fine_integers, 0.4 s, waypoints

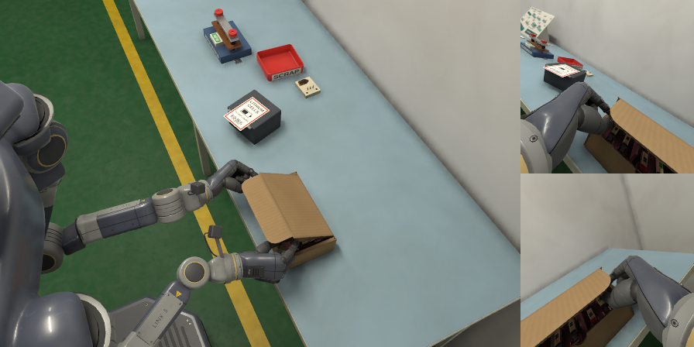R 503 -65 95, 82 41 -41, 52 -82 22, 3, tips 17 34 125, 15 59 127, 7 45 63, -10 43 56, -22 42 51. L 509 117 94, 80 -43 -41, -55 -81 -22, 0, tips 15 -36 124, 16 -53 126, 7 -45 63, -10 -43 56, -22 -42 51. Base. Camera 254 -450 1032, 24 52 -82, 91 -42 -1
50276,-6477,9495,-23832,-8786,-16388,273,1745,3414,12494,1540,5916,12711,652,4460,6285,-1009,4279,5591,-2176,4176,5066,50902,11720,9389,23610,-9182,16208,0,1462,-3623,12447,1641,-5332,12596,671,-4462,6262,-1004,-4269,5601,-2187,-4174,5066,0,0,0

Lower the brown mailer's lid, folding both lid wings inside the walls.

49452,-6641,9522,-23231,-10731,-15088,3174,1406,1084,12299,1499,8024,12330,653,4360,6685,-1009,4179,5991,-2176,4076,5366,50913,11088,9115,23477,-9397,16064,0,914,-5871,11473,2129,-2617,11231,669,-4464,6254,-1016,-4289,5586,-2149,-4176,5054,-9,-3,-3
